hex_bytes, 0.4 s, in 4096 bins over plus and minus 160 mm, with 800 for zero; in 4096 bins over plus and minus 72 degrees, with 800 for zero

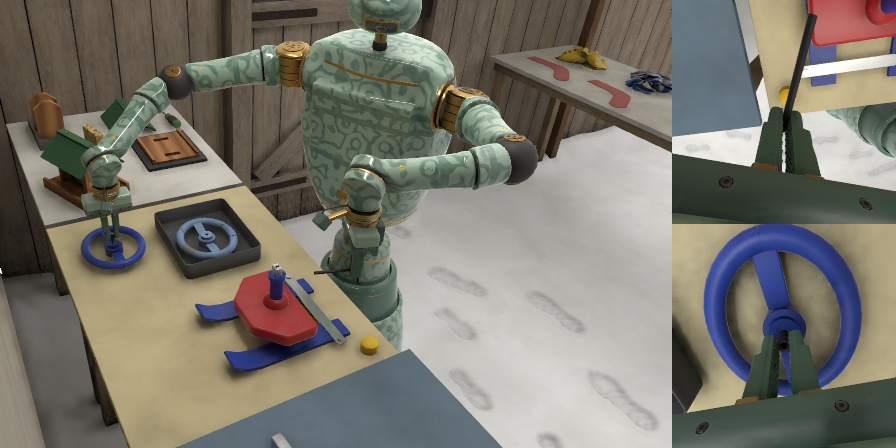R -507 927 1285, 0 100 0, -85 0 -53, 12. L 100 735 952, 0 100 0, -19 0 98, 5. Base. Camera 1788, 5 55 83, 100 -8 0

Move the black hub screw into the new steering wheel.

7FB7FE8AF800800800FFF800800800800800800FFF800800800
